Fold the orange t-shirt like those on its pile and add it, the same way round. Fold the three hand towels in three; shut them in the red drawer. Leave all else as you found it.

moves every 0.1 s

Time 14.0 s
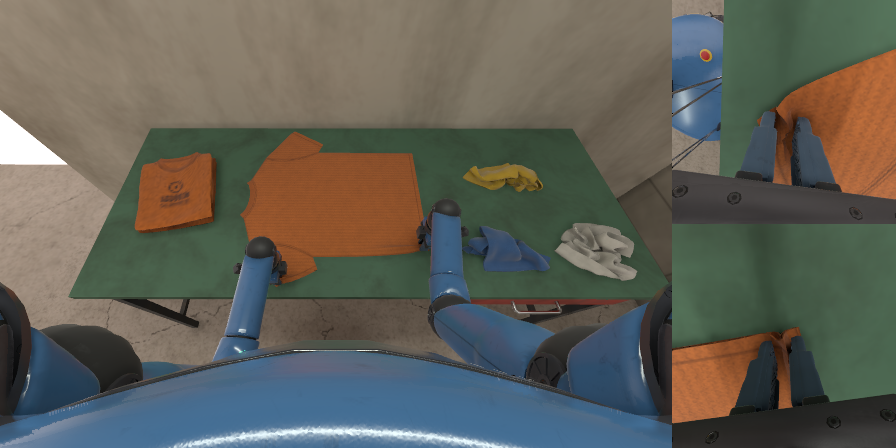C560 R577720357500600500499500400016e560645280 L450720327500600500501500600013e445651248 E500560

L500502499500500500490
L500501499500500500504
hold
hold
hold
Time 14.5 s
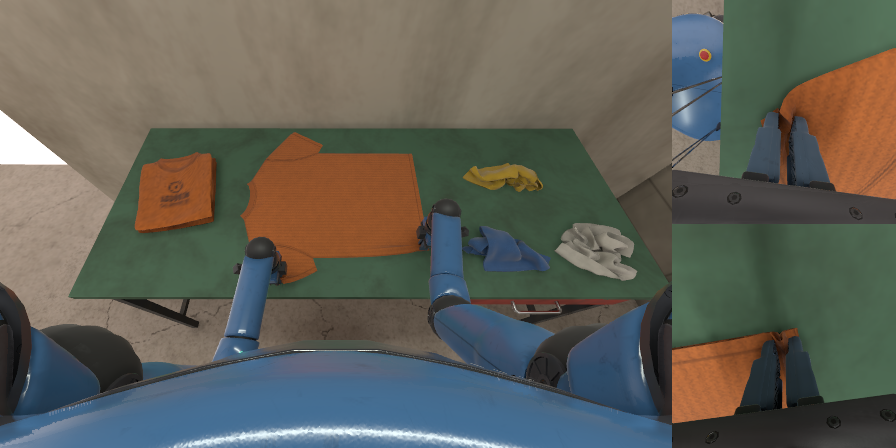C560 R577720357500600501499501400011e560645280 L450720327500600500501500600013e445651248 E500560

R500502499499500500496 L500501499500500500493
L500501499500500500493
L500502499500500501493
hold
L500501499499500500500
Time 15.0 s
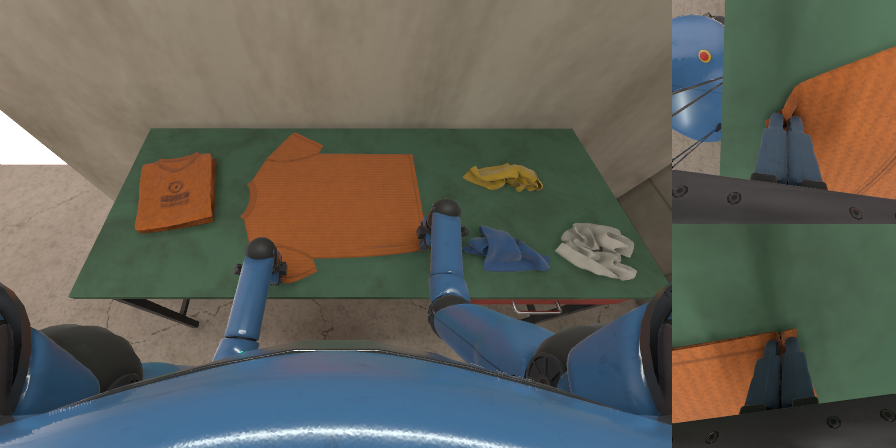C560 R577720357500600500499500400006e560645280 L450720327500600501501499600005e445651247 E500560

hold
R500502500500500500505 L500502500500500500503
R500502500500500500495 L500501500500500500495
hold
hold
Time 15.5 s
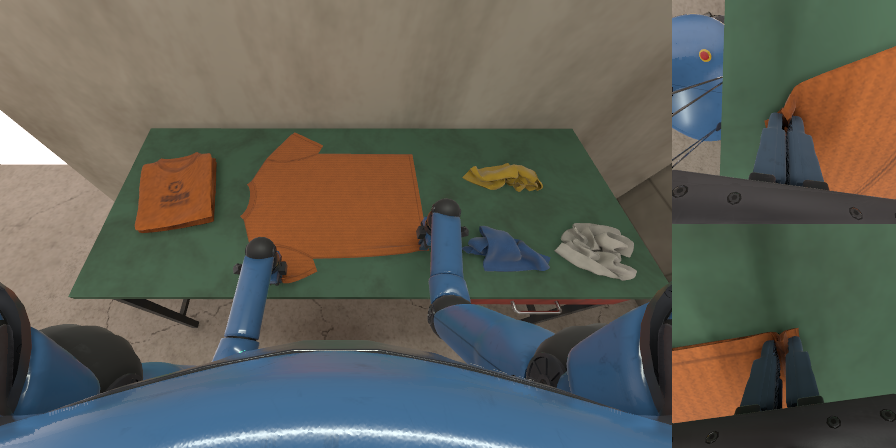C560 R577720357500600500499500400011e560645280 L450720327500600500501500600007e445651248 E500560

hold
hold
hold
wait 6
R499499498 L500499498
R499497497 L500496497
